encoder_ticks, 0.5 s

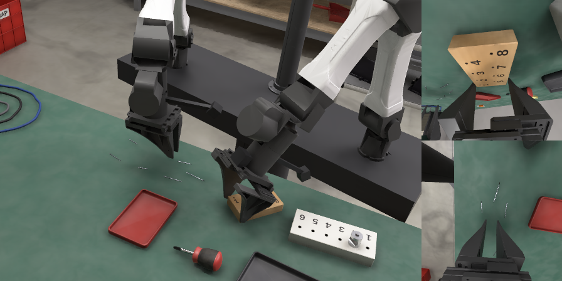R joints 32 34 85 62 88 106, 388 -34 51, -4 3 -100, 96 27 -3, 22. L joints 22 11 131 2 86 -5, 405 151 20, 51 -28 -81, 47 88 -1, 68. Camera 1021 466 691, -67 -43 -60, -59 80 9
2416,2436,3012,2757,3044,3259,22,2301,2173,3537,2075,3029,1995,68

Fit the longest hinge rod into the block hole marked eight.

2421,2438,3011,2757,3044,3261,22,2302,2167,3531,2102,3030,1994,49
